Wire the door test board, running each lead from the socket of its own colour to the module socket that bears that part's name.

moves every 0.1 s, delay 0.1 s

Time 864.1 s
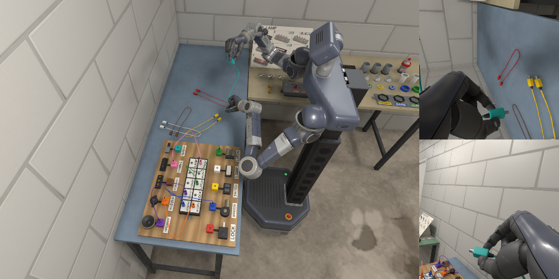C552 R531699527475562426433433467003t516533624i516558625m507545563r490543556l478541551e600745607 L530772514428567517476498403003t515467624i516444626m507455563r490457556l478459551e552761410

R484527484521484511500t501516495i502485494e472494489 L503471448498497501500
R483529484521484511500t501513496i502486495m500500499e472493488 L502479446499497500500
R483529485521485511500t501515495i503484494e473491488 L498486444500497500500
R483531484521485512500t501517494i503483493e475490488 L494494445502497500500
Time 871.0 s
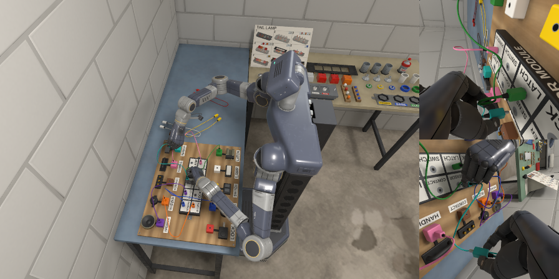C552 R455775451441581503519517403003t516533624i516558626m507545563r490543556l478541551e520746535 L477804420429568515485506401003t515467624i516444626m507455563r490457556l478459551e551762323

hold
hold
L501499501
hold
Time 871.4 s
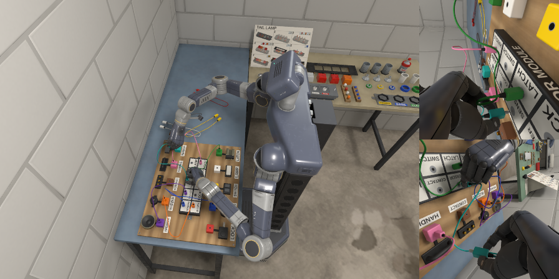C552 R455775451441581503519517403003t516533624i516558626m507545563r490543556l478541551e520746535 L477804419429568515485506401003t515467624i516444626m507455563r490457556l478459551e551762323

hold
L502501501
L503502501
L502503500
L501503500
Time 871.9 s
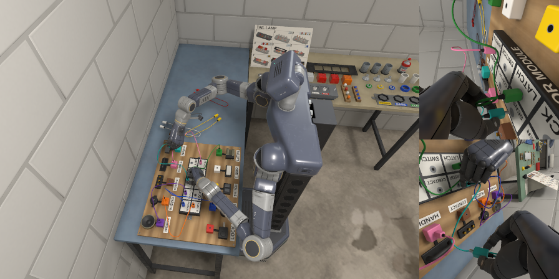C552 R455775451441581503519517403003t516533624i516558626m507545563r490543556l478541551e520746535 L477805420429568515484506401003t515467624i516444626m507455563r490457556l478459551e551762323

L501503500
L501504500
L501504500
L501504500
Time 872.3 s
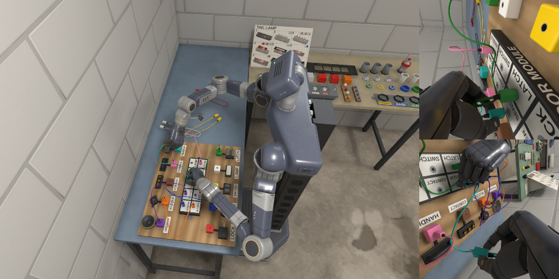C552 R455775451441581503519517403003t516533624i516558626m507545563r490543556l478541551e520746535 L477807420429568515485506401003t514467624i516444626m507455563r490457556l478459551e551762323

hold
L501502500
L501502500
hold
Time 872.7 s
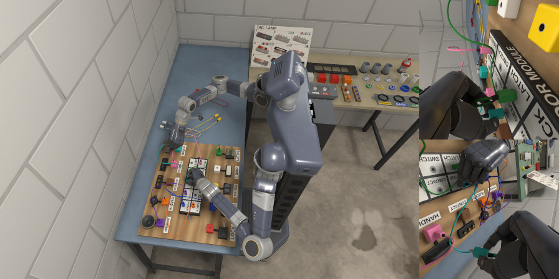C552 R455775451441581503519517403003t516533624i516558626m507545563r490543556l478541551e520746535 L477807420428568516484506401003t514467624i516444626m507455563r490457556l478459551e551762323

Lt503483494i503517493
L501504498t504475490i505525488
L501506496t504474490i505526488
L501507495
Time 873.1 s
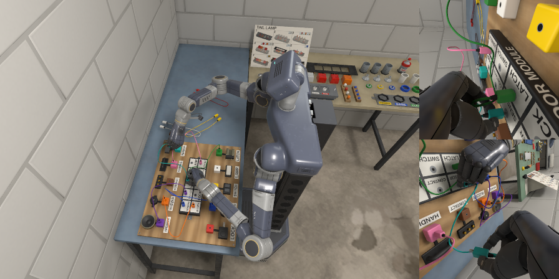C552 R455775451441581503519517403003t516533624i516558626m507545563r490543556l478541551e520746535 L477808420428568516484507401002t513466624i516443626m507455563r490457556l478459551e551762323

L500509494499499499500
L500511493
L500511494t505475490i505528487
L500508495
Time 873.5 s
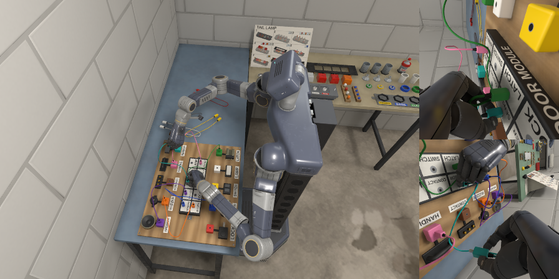C552 R455775452441581503519517403003t516533624i516558626m507545563r490543556l478541551e520746535 L477809419428568516485507401001t512464623i516442626m507455563r490457556l478459551e551761322

hold
L500507495
hold
L500506496
Ri501491497 L501503498
L501500500
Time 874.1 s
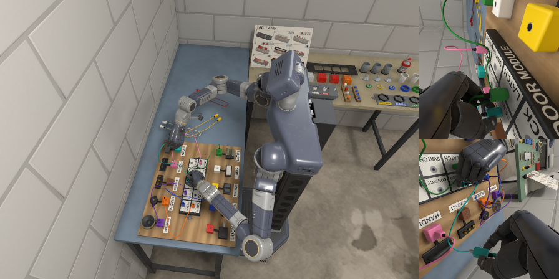C552 R455775452441581503519517403003t516533624i516558626m507545563r490543556l478541551e520746535 L477810419428568516485507401000t511463623i516441626m507455563r490457556l478459551e550760322

L501498501
L502497501
L502498501t505475490i505530486
hold
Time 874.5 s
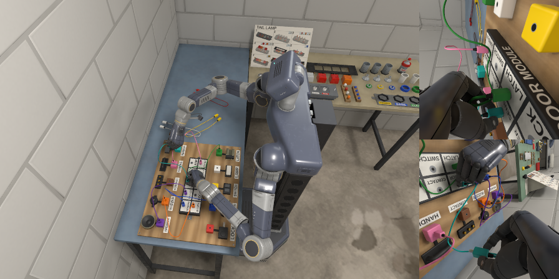C552 R455775451441581503519517403003t516533625i516558626m507545563r490543556l478541551e520746535 L477809419429569515485506401001t513464624i517442626m507455563r490457556l478459551e551762323

hold
hold
hold
Lt504481493i504520491m500500502r500501502l500500501
Lt503496498i501504497m500501504r500501504l500501503
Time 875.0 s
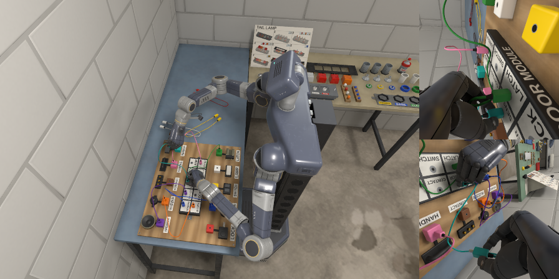C552 R455775451441581503519517403003t516533625i516558626m507545563r490543556l478541551e520746535 L477809419429569515485506401001t513465624i516443626m507455563r490457556l478459551e551762323

Lt502506500i498492499m500501509r500503507l500501505
Lt500508500i494491499m500500508r500502508l500501504
Lt501508501i497490500m500500507
Lt500504500i498495500l500500502
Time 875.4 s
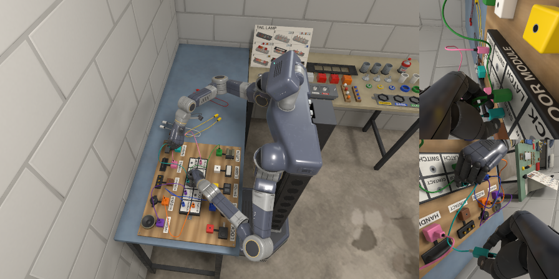C552 R455775451441581503519517403003t516533625i516558626m507545563r490543556l478541551e520746535 L477809419429569515485506401010t515471624i515436625m507456571r490460564l478460556e552762323

Lt500501500i500499500m499500504
L500500501t500499500m499500504r500500501
Ll500500501
Li500501500
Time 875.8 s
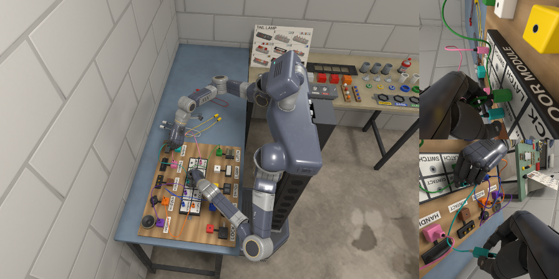C552 R455775451441581503519517403003t516533625i516558626m507545563r490543556l478541551e520746535 L477809419429569515485506401014t515473624i515433625m506456576r490460566l478460558e551763323

Lm500500499l501501502
hold
R501500501 L502499500m500500498
R499505505502504502500 L507497499
R498512510504508505500 L513493498
R499522516505513508500 L521484497
R501529523504518510500 L527476498500501501500e522494494
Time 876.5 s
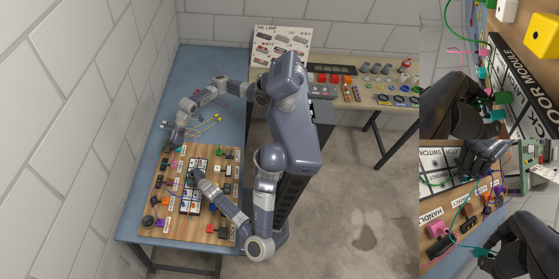C552 R454777454439579509513521403003t516533625i516558626m507545563r490543556l478541551e521747536 L479807419429569515485506401013t515473624i515434625m506456575r490460566l479461559e554762323

R510529525498517512500i502490496 L526471509501505502500m501500499e512496496
R518524526491512513500t502511497i502488496 L521470522501508503500e495502502
R517513530487505511500t502513496i503487495 L515475538499511503500e474518514
R512505533487499509500t502515495i503485494e557510524 L511482552497513502500e457533530
